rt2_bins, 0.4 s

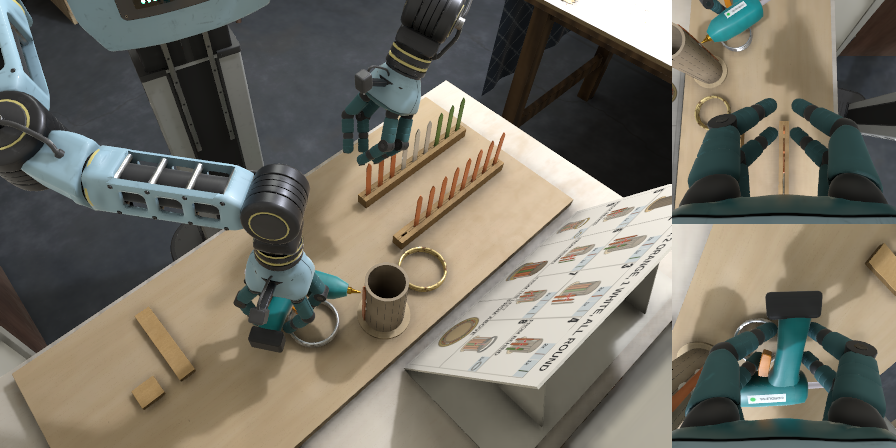R 550 -48 81, 7 -11 -99, -63 -77 4, 28, tips 19 -14 130, 19 30 131, -19 27 131, -19 -30 130. L 394 162 157, 14 -53 -84, -97 -26 0, 14, tips 19 15 131, 19 -15 131, -19 -15 131, -19 15 131. Base. Camera 893 -107 777, -52 23 -82, 43 90 -3

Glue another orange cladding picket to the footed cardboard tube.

0 128 128 127 128 128 128 223 128 124 130 128 135 130 128 134 131 128 123 130 128 128 112 128 128 128 223 128 128 128 128 128 128 128 128 128 128 128 128 128 128 128
